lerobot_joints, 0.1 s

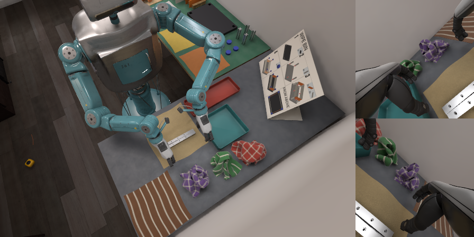R joints 64 12 -51 79 19 -81 46, 642 -79 832, 0 0 -100, 100 -1 0, 65, tips 15 7 125, 21 88 126, 4 87 126. L joints 94 29 -96 86 50 -62 67, 639 131 852, 0 0 -100, -100 2 0, 66, tips 15 -6 125, 21 -87 126, 4 -88 125. Torso joints 236. Base. Camera 912 -132 1781, -40 19 -90, 51 86 -5
{"right_j1.pos": 63.6, "right_j2.pos": 11.6, "right_j3.pos": -50.7, "right_j4.pos": 79.0, "right_j5.pos": 19.2, "right_j6.pos": -81.1, "right_j7.pos": 46.3, "right_grip.pos": 68, "right_thumb_x.pos": 15.4, "right_thumb_y.pos": 7.4, "right_thumb_z.pos": 125.0, "right_index_x.pos": 20.6, "right_index_y.pos": 87.8, "right_index_z.pos": 125.8, "right_middle_x.pos": 4.2, "right_middle_y.pos": 87.5, "right_middle_z.pos": 125.5, "left_j1.pos": 93.7, "left_j2.pos": 29.4, "left_j3.pos": -95.6, "left_j4.pos": 85.7, "left_j5.pos": 50.1, "left_j6.pos": -62.3, "left_j7.pos": 67.3, "left_grip.pos": 69, "left_thumb_x.pos": 15.4, "left_thumb_y.pos": -6.1, "left_thumb_z.pos": 124.5, "left_index_x.pos": 21.3, "left_index_y.pos": -87.2, "left_index_z.pos": 125.6, "left_middle_x.pos": 4.0, "left_middle_y.pos": -87.5, "left_middle_z.pos": 125.3, "t1.pos": 235.6, "forward.pos": 0.0, "left.pos": 0.0, "turn_left.pos": 0.0}

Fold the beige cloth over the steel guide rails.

{"right_j1.pos": 63.3, "right_j2.pos": 11.4, "right_j3.pos": -50.9, "right_j4.pos": 78.1, "right_j5.pos": 18.8, "right_j6.pos": -80.1, "right_j7.pos": 46.3, "right_grip.pos": 60, "right_thumb_x.pos": 15.4, "right_thumb_y.pos": 12.5, "right_thumb_z.pos": 125.0, "right_index_x.pos": 20.6, "right_index_y.pos": 81.0, "right_index_z.pos": 125.8, "right_middle_x.pos": 4.2, "right_middle_y.pos": 82.4, "right_middle_z.pos": 125.5, "left_j1.pos": 92.3, "left_j2.pos": 27.8, "left_j3.pos": -95.7, "left_j4.pos": 83.8, "left_j5.pos": 48.9, "left_j6.pos": -61.6, "left_j7.pos": 68.0, "left_grip.pos": 59, "left_thumb_x.pos": 15.4, "left_thumb_y.pos": -11.5, "left_thumb_z.pos": 124.5, "left_index_x.pos": 21.3, "left_index_y.pos": -82.3, "left_index_z.pos": 125.6, "left_middle_x.pos": 4.1, "left_middle_y.pos": -82.5, "left_middle_z.pos": 125.3, "t1.pos": 235.5, "forward.pos": 0.0, "left.pos": 0.0, "turn_left.pos": 0.0}
